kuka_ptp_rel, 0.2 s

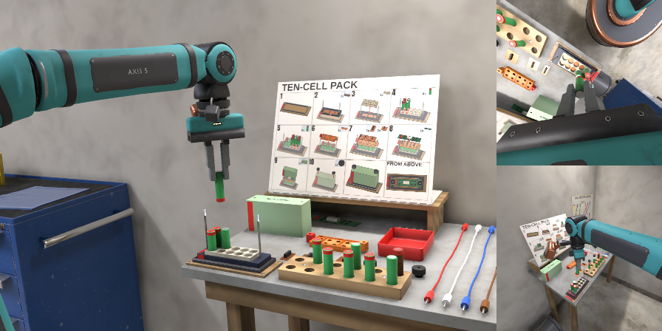R joints -24 -15 103 0 92 -58, 459 180 202, 0 0 -100, -99 13 0, 17. Base. Camera 140 -806 412, 36 91 -19, 92 -38 -7

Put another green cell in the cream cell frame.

PTP_REL {A1 -0.16, A2 -0.17, A3 3.38, A4 0.00, A5 -3.20, A6 0.15}
GRIP(10.2)
